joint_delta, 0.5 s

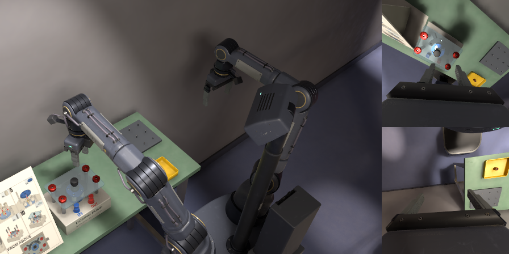R joints -27 6 -15 84 -18 95 11, 396 -243 256, 0 0 -100, 0 100 0, 110. L joints 7 14 7 70 -22 96 -155, 451 338 247, 0 0 -100, 47 -88 0, 50. Torso joints 433. Base. Camera -464 889 1479, 46 -54 -71, -67 -73 12

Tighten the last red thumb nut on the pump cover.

done
